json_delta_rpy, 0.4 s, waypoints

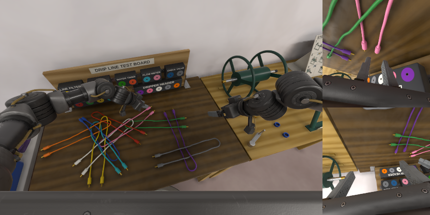R 481 -271 215, 51 24 -82, -43 90 -1, 110. L 615 99 70, 36 -44 -82, 77 63 0, 28. Base. Head 0 54. Camera 123 0 725, 58 0 -81, 0 -100 0

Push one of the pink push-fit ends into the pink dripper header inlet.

{"right": {"position": {"x": -0.1, "y": -0.2, "z": 0.2}}, "left": {"position": {"x": 8.0, "y": -9.4, "z": -39.9}, "rotation": {"roll": 0.0, "pitch": 0.0, "yaw": 2.1}}, "base": {"forward": -0.1, "left": 0.0, "turn_left": 0.0}}
